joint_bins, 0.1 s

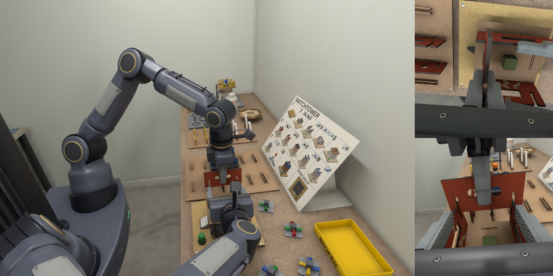R joints 42 62 53 97 19 41 70, 500 -26 141, 6 97 -22, 100 -6 0, 83. L joints -17 45 14 79 -29 70 38, 504 22 148, -1 0 -100, -6 -100 0, 4. Torso joints 538. Base. Camera 391 -558 627, 11 87 -49, 98 -16 -7

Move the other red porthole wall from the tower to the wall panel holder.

128 128 128 128 128 128 128 190 127 126 128 125 128 133 125 0 128 128 128 128
